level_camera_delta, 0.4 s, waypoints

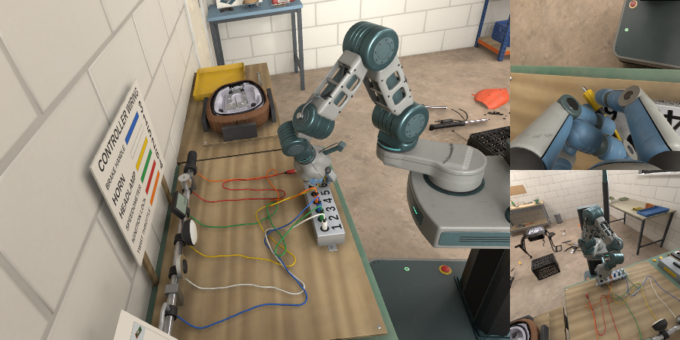R 126 729 891, 35 85 39, -57 53 -63, 0, tips 0 19 132, 13 0 159, 0 -19 97, -14 0 158. Base. Camera 790, -7 60 80, 99 12 0

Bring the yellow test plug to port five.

R500506500501500500500t500506494i499500498m500496500r507500497 B500500500
